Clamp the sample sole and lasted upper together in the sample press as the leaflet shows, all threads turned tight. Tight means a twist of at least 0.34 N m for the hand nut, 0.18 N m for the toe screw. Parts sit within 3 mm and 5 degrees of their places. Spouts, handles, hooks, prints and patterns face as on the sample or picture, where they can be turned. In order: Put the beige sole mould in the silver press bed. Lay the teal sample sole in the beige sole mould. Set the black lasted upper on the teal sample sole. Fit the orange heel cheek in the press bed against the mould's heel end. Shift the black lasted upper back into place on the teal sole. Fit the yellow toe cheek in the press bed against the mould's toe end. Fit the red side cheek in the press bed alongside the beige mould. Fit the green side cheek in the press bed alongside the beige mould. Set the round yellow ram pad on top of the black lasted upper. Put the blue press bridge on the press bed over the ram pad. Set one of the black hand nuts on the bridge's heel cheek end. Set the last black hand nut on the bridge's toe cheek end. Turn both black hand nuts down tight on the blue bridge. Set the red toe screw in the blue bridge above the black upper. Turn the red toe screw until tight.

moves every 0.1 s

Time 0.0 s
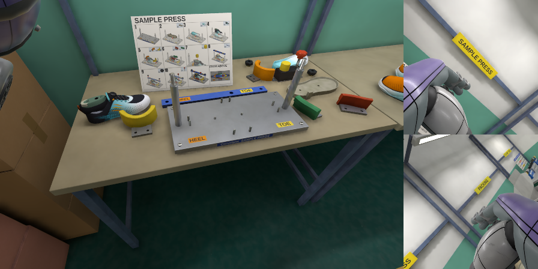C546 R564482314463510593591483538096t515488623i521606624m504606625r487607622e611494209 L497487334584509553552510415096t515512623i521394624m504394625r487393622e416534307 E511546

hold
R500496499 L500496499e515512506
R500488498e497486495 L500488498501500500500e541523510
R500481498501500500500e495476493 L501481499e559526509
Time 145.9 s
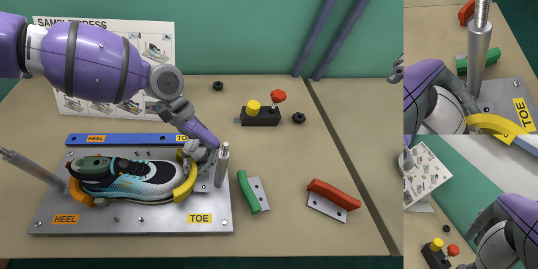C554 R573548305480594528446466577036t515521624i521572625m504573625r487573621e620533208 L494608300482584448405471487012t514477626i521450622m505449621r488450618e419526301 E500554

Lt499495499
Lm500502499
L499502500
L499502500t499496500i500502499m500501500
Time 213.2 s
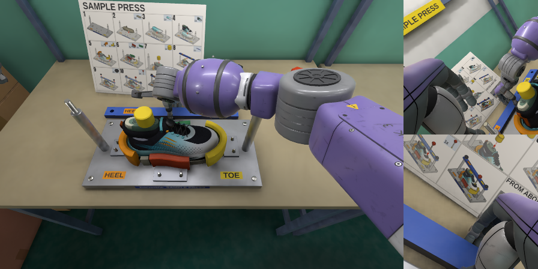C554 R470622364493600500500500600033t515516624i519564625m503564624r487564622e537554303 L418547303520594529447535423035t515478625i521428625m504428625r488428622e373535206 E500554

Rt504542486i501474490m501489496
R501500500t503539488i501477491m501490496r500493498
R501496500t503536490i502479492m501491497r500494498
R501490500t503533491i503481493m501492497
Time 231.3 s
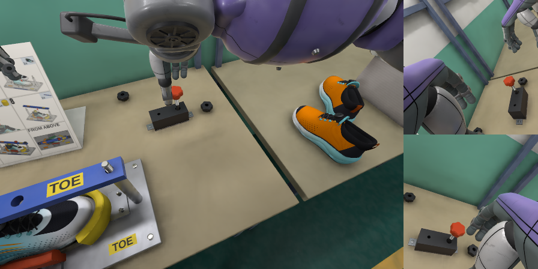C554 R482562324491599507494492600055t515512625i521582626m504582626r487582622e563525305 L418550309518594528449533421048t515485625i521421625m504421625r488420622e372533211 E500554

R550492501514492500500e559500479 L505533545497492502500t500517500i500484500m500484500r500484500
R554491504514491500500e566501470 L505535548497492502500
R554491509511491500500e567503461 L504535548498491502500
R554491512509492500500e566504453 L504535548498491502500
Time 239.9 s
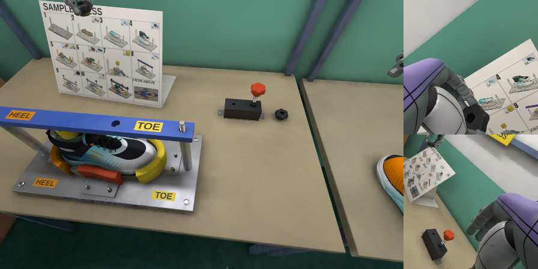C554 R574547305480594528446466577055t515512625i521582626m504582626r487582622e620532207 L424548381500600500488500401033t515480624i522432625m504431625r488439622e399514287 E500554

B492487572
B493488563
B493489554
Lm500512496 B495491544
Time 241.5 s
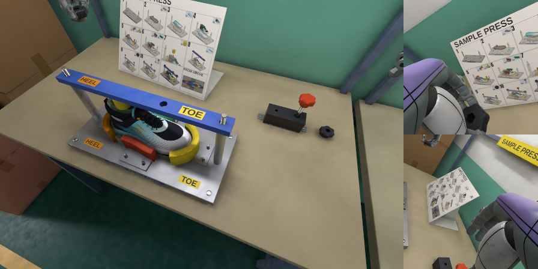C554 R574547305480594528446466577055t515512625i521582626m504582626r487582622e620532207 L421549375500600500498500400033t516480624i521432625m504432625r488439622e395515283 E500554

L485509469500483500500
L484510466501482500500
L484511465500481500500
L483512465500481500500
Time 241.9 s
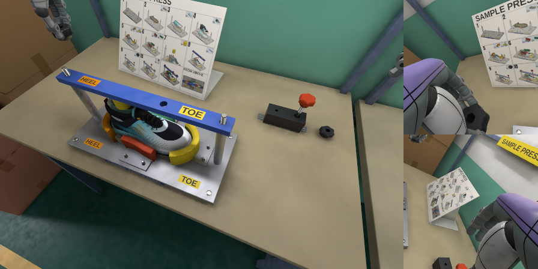C554 R574547305480594528446466577055t515512625i521582626m504582626r487582622e620532207 L415554362500600501523501403033t516480624i521432625m504432625r488439622e385517273 E500554

L485515470500483500500e485505478
L487521474500486500500e488506482
L493521485499492500500e494505491
L497518494
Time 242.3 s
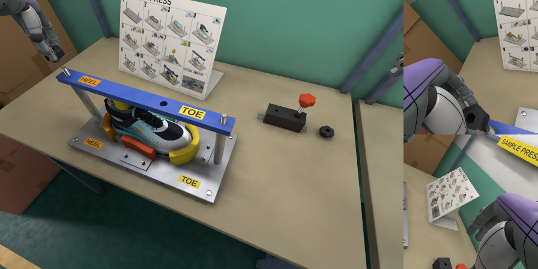C554 R574547305480594528446466577055t515512625i521582626m504582626r487582622e620532207 L411561353499600502539502408033t516480624i521432625m504432625r488439622e380519265 E500554

L500510500
hold
hold
hold
L500503500500499501500
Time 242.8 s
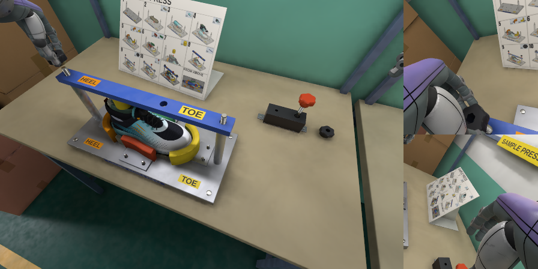C554 R574547305480594528446466577055t515512625i521582626m504582626r487582622e620532207 L411563353499600501539501408033t516480624i521432625m504432625r488439622e380520265 E500554

L501507500t501472492m501511495
L501509500
L500508500500500501500
L500508500
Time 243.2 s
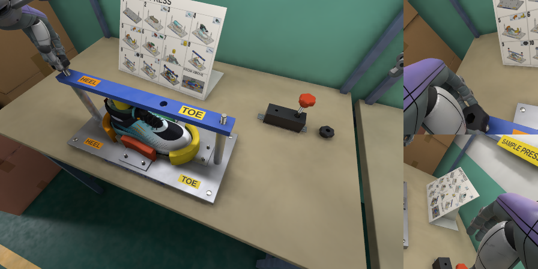C554 R574547305480594528446466577055t515512625i521582626m504582626r487582622e620532207 L411567353498600501540502408033t515480624i522432625m504432625r488439622e380521266 E500554

L500508500
L500508500
L500507500
L500505500
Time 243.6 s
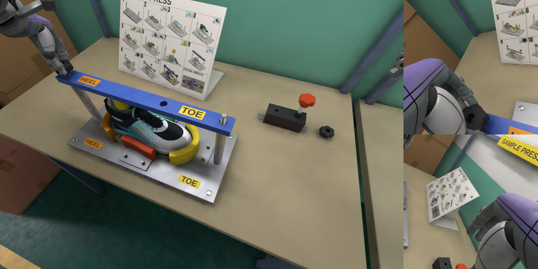C554 R574547305480594528446466577055t515512625i521582626m504582626r487582622e620532207 L411570353498600501539502408033t515480624i522432625m504432625r488439622e380522266 E500554

hold
hold
R502506504499498499500t500494500i500505500m500506500r500506500 L500502499t501485497i499509498m500506498
R505514509498496499500t500489500i500511500m500511500r500511500 Lt500499500i500500501m500501500
R510527517496492498500t500488500i500511500m500512500r500512500 Lt500501500i500499500m500499500r500499500
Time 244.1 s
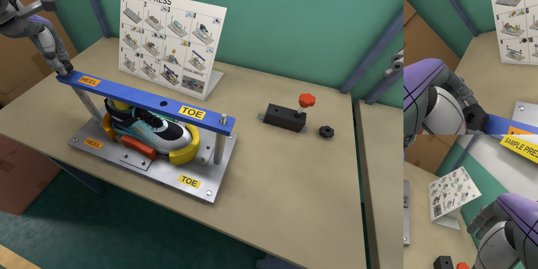C554 R575549306480594526443467576066t515507625i521588626m504588626r487588622e620532209 L411570353498600501539502408035t515481624i521431626m504431625r488439622e380522266 E500554

R514536524495490496500m500507499 Lt500502500i500499500m500499500r500498500
R516543528495488495500 L500502500t500502500i500499500m500498500r500497500
R517546530495487494500 L500501500t500503500i500498500m500498500r500496500
R517547530495487494500 L500495500t500506500i500490499m500491500r500489500
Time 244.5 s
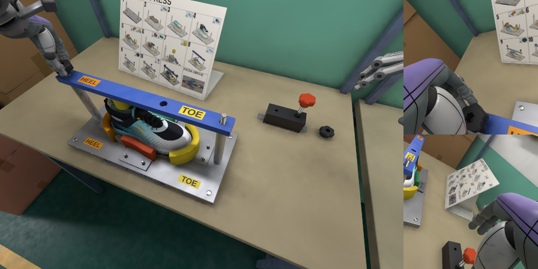C554 R581566316482597516430476567081t515499625i521594626m504595625r487596622e623530223 L411570353498600501539502408040t515483624i522429626m504428625r488436622e380522266 E500554

R517546530495487493500 L500486500t500504500i500491499m500492500r500488500
R517546529495487493500 L500473499500501500500t500501500r500488500
R517547530495486492500 L501465495501503500500i499499500
R517546529496486492500 L502469485504508501500r500496500
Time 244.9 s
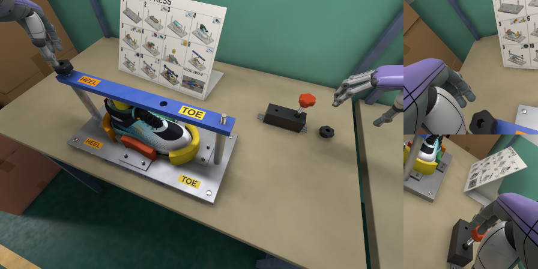C554 R588585328489599506416488554081t515499625i521594626m504595625r487596622e622531243 L411561352498600502538503407051t515487624i521420625m504420625r488422622e380520265 E500554

R516546529496487492500e485507553 L504479474507514502500
R514546525497489493500e483509548 L505487468508518502500
R512544521498491494500 L505491467508519501500
R508537512499494495500 L504495466507519501500
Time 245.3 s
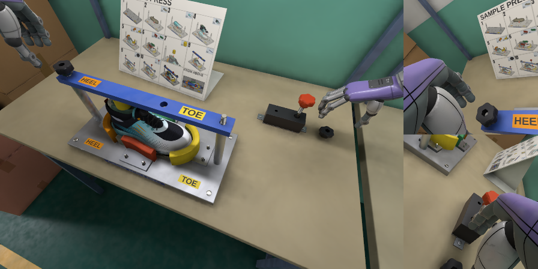C554 R594605338498600499408498539081t515499625i521594626m504595625r487596622e615536263 L413555341497599513516513402050t515486624i521421625m504420625r488420622e374523251 E500554

R503522505 L505493467507519500500
R501511501 L505494465506520499500
R501504500 L505493465505520499500
L504493466504520499500
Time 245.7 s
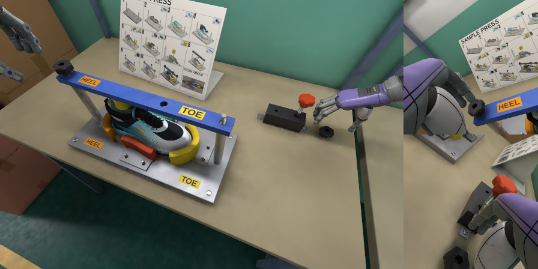C554 R595611340500600500407500537081t515499625i521594626m504595625r487596622e613539266 L415552328501597523489523403050t515486624i521421625m504420625r488420622e370529233 E500554

L504493466504520498500e501518461
L504494467504520498500e503520465
L504494467504520497500
L504493468504519497500
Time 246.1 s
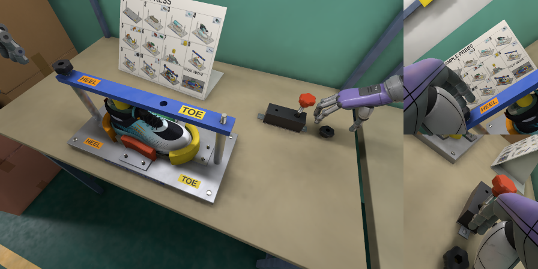C554 R596610340500600500407500537081t515499625i521594626m504595625r487596622e613538266 L417548314510596528463529412050t515486624i521421625m504420625r488420622e371536218 E500554

L504495470503518497500
L503496477503514498500
L502497485501509498500
L501499493500505499500
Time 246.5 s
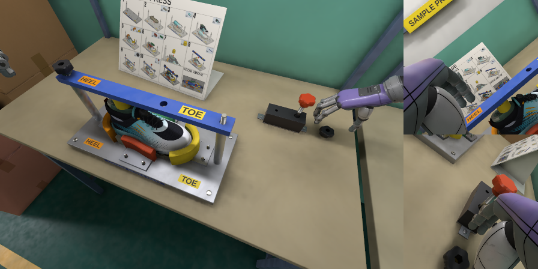C554 R596611340500600500407500537081t515499625i521594626m504595625r487596622e613538266 L419547304518594529448534422050t515486624i521421625m504420625r488420622e373540209 E500554

hold
hold
hold
R500506500t500504499i500497499m500494500r501495500
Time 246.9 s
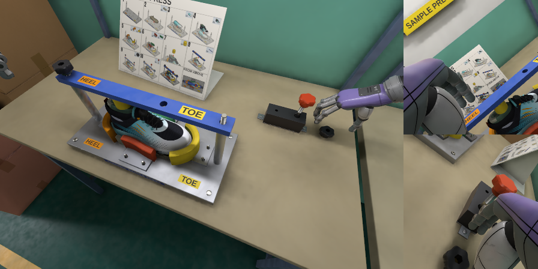C554 R596611340500600500407500537080t515499625i521594626m504594625r487596622e613538266 L419546304519594529447534423050t515486624i521421625m504420625r488420622e373541209 E500554

R500512500t500510499i500491499m500488500r501489500
R499518500t500511500i500490500m500488501r500488500 L500500500
R500520500t500513500i500488500m500488500r500488500
R500518500t500512500i500488500m500488500r500488500
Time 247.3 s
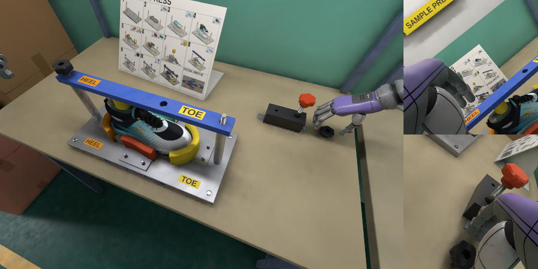C554 R596618340500600500407500537052t515513624i521581625m504579625r488581622e612541267 L419546304519594528447534423050t515486624i521421625m504420625r488420622e373541209 E500554

R500514500t500511500i500488500m500488500r500488500
R500507500t500510500i500488500m500488500r500488500
R500503500t500509500i500493500m500495500r500495500
Rt500502499i499498499m500499499r500495500
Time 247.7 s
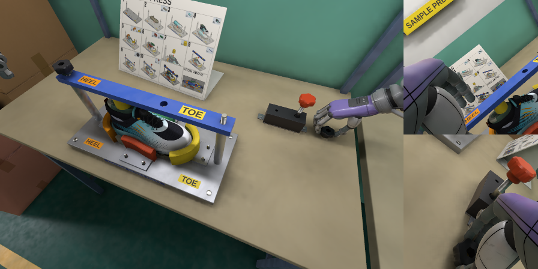C554 R595620340500600500407500537035t515520625i521571626m504570626r488569622e611543268 L419546304519594528447534423050t515486624i521421625m504420625r488420622e373541209 E500554

Rt501514497i499493498m501497498 L500500500
Rt502524493i499487496m501493497
Rt502527492i500485496m500492497
Rt502527492i500483496m500490497r500499500
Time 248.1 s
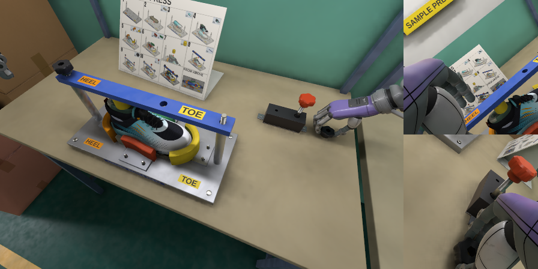C554 R595620340500600500407500537033t516522624i522571625m504570625r488566622e611543268 L419546304519594528447534423050t515486624i521421625m504420625r488420622e373541209 E500554

Rt501523494i499485497m500491498r500498500
Rt501518496i499488498m501492499
Rt501521495i499487497m501492498
Rt502524493i499485496m501491497
Rt502527492i499484496m500490497
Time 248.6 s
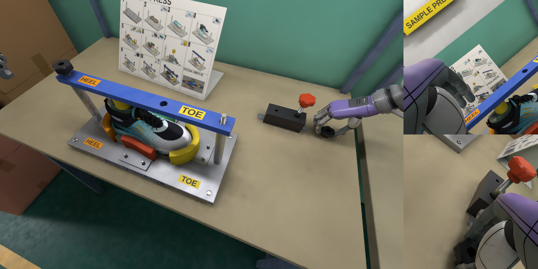C554 R595620340500600500407500537033t515522624i521570625m504569625r488564622e611543268 L419546304519594528447534423050t515486624i521421625m504420625r488420622e373541209 E500554

hold
R500500500
R500496500
R500490500
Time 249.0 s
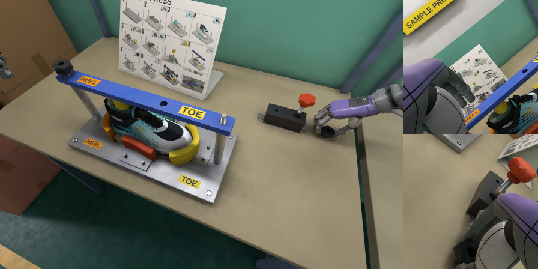C554 R595619340500600500407500537033t516522624i521570626m503570626r488564622e611543268 L419546304519594528447534423050t515486624i521421625m504420625r488420622e373541209 E500554

R500480501t500519496i499488497m501492498e504488496
R500473501t500518496e505486494
R500473500t500520495m501492497e505488494
R500479500t501523494i499486496m501491497e503491495
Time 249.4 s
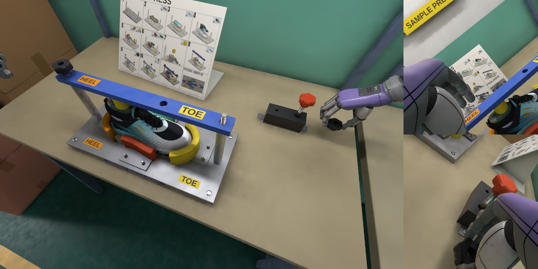C554 R596609340500600500407500537033t515521624i521570626m504570626r488564622e613538265 L419546303519594528447534423050t515486624i521421625m504420625r488420622e373541209 E500554

R500489500t502526493i499485496
Rt502527492i499484496m501490497
hold
R500499500
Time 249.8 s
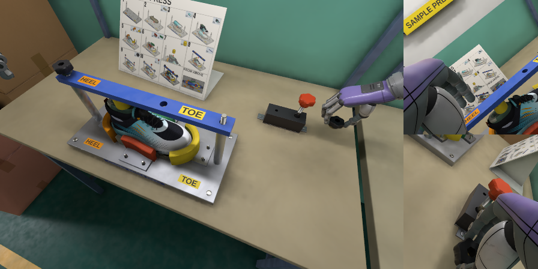C554 R595608340500600500407500537033t515522624i521570626m504570626r488564622e613537265 L419547304519594528447534423050t515486624i521421625m504420625r488420622e373541209 E500554

R500498500
R499492500
R497483499
R489470497501499500500
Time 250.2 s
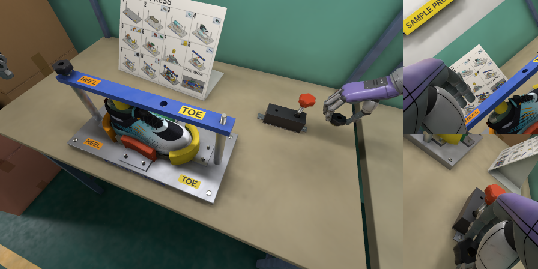C554 R595603339500600500407500537033t515522624i521570626m504570626r488564622e614536264 L419547304519594528447534423050t515486624i521421625m504420625r488420622e373541209 E500554

R479461493501497501500
R468458490500495501500
R460460488500494500500
R455465486500494500500e503487494
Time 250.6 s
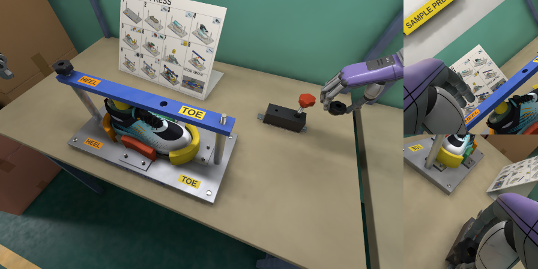C554 R581587335500600501405500531033t515522624i521570626m504570626r488564622e616531260 L419547304519594528447534423050t515486624i521421625m504420625r488420622e373541209 E500554

R451469485500493501500
R449478484500493501500
R445484484500492501500
R443487483500492501500
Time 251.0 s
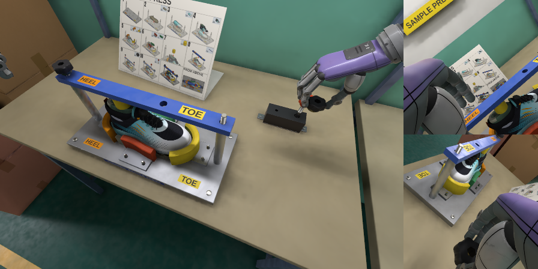C554 R559578329499600501402499521033t515522624i521570626m504570626r488564622e616528260 L419546304519594528447534423050t515486624i521421625m504420625r488420622e373541209 E500554

R444487484500492501500e493492515
R447483484500493501500
R448479484500492501500
R448476484500492501500
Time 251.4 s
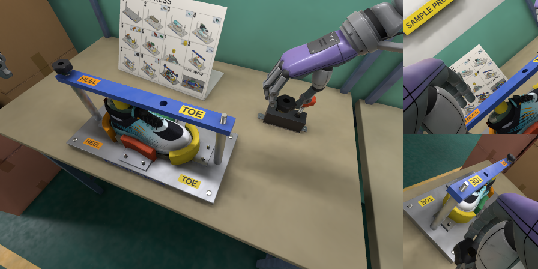C554 R538571322499600501400499510033t515522624i521570626m504570626r488564622e613524267 L419546303519594528447534423050t515486624i521421625m504420625r488420622e373541209 E500554

R448475485500493501500
R448474485501493501500e481483526
R449476484500493501500e477481526
R452481485500493501500e476482525
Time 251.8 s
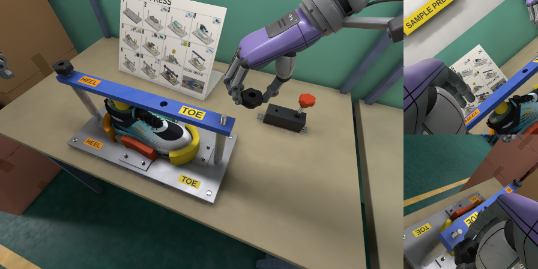C554 R517561316498600501400498500033t515522624i521570626m504570626r488564622e605518277 L419547304519594528447534423050t515486624i521421625m504420625r488420622e373541209 E500554

R456489486500493501500
R471501491
R489511497
R499511500
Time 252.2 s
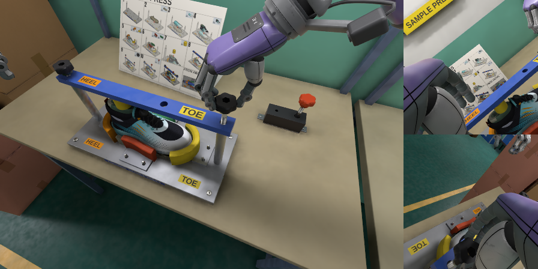C554 R507563313497600502400498495033t515522624i521570626m504570626r488564622e598516284 L419547304519594528447534423050t515486624i521421625m504420625r488420622e373541209 E500554

hold
hold
hold
R501504500
R501508500
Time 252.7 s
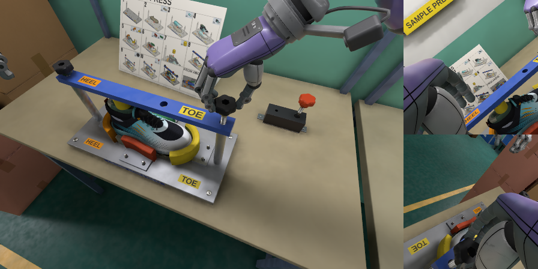C554 R507564313497600502400497495033t515522624i521570626m504570626r488564622e599517284 L419547304519594528447534423050t515486624i521421625m504420625r488420622e373541209 E500554

R501510500499499501500
R500509500
R500508501
R500507500
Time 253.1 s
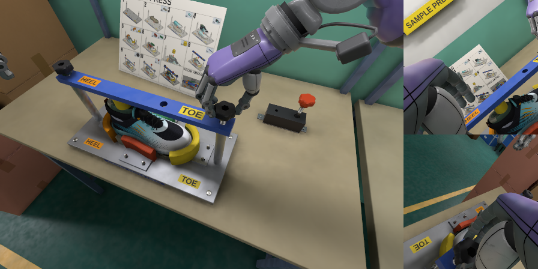C554 R507567313496600501400496494033t515522624i521570626m504570626r488564622e599520284 L419547304519594528447534423050t515486624i521421625m504420625r488420622e373541209 E500554

R500508500
R500508500
R500506500t501526492i500483495m500489496
R500502500
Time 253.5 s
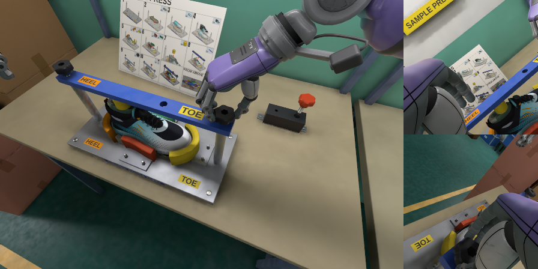C554 R507570313496600501400496494033t515522624i521570626m504570626r488564622e599521284 L419547304519594529447534423050t515486624i521421625m504420625r488420622e373541209 E500554

hold
hold
R500502500500498500500t500514497i499492498m500495498 L499501503500497500500i500499500r500499500e500502502
R500502500500495500500t500501500i499500500m500500501 L499501506499494500500e499501504
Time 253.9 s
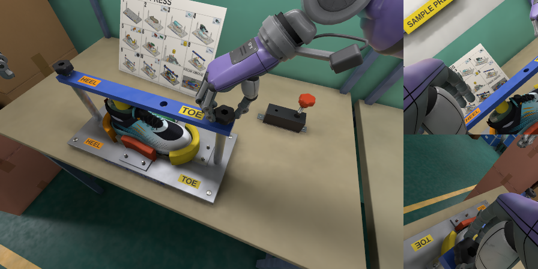C554 R507570313496600501400497493034t515521624i522570626m503570626r488564622e599521285 L419547304519594529449534421051t515486624i521421625m504420625r488420622e373541209 E500554

R500502501500491499500t500499500i500501500m500501500r500501500 L498503511498489501500
R500502501500487499500t500499500i500501500m500502500r500502500 L498504516497485501500
R500501501499483499500t499498500i501501500m500502500r500503500e489501510 L497505519497481501500
R500501501499482499500t499498500i500502500m500503500r500504500 L497504520498480501500
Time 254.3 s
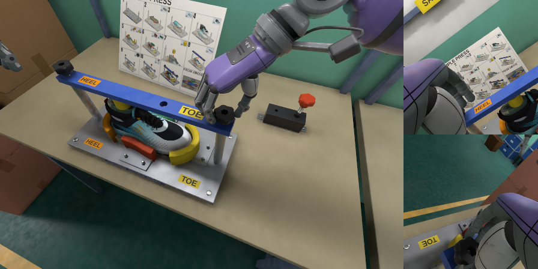C554 R507570313498600500403498474038t516519624i522573626m503572626r488566622e596522287 L417549311511595528467530411051t515486624i521420625m504420625r488419622e372538213 E500554

R500500501500481499500t498492500i500508500m500508500r500512500 L497504520498479502500
R500500501501481499500t499492500m501508499r500512500 L498504520497480501500
R500499501500482499500t499495500r500510500 L498504519497480501500
R500499501500484498500t500499500 L498505518497480500500
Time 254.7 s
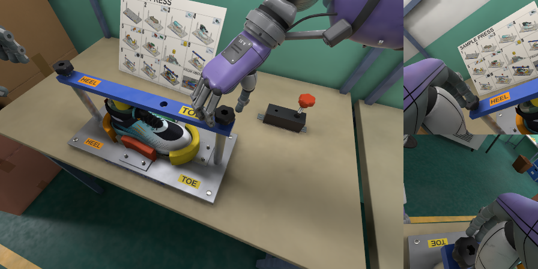C554 R507570314499600500413499450053t515512624i522580626m504580625r488579622e591524291 L416550318502597526493526404051t515486624i521420625m504420625r488419622e370533223 E500554

R500500500500488499500t500501500i499500500 L498505518498479500500
R500500500500493499500 L499505518498479500500
R500500500500497500500 L499504518497480500500
L499504518497480500500
